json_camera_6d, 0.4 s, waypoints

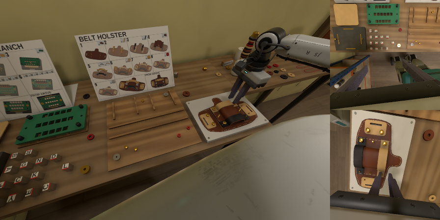R 327 -54 583, 1 62 78, -30 -74 60, 24. L -378 98 125, 0 62 79, 90 -34 27, 128. Base. Head -25 52. Camera 472, 0 -62 -79
{"right": {"position": [0.327, -0.054, 0.583], "rotation": [-0.953, 0.239, -0.184, -0.302, -0.744, 0.596], "gripper": 0.024}, "left": {"position": [-0.378, 0.098, 0.125], "rotation": [-0.430, -0.711, 0.557, 0.903, -0.339, 0.265], "gripper": 0.128}, "base": [0.000, 0.000, 0.000], "head": [-0.443, 0.905]}

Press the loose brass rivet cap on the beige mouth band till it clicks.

{"right": {"position": [0.310, -0.071, 0.564], "rotation": [-0.953, 0.237, -0.187, -0.302, -0.748, 0.590], "gripper": 0.023}, "left": {"position": [-0.377, 0.096, 0.125], "rotation": [-0.430, -0.710, 0.558, 0.903, -0.337, 0.267], "gripper": 0.128}, "base": [0.000, 0.000, 0.000], "head": [-0.441, 0.904]}
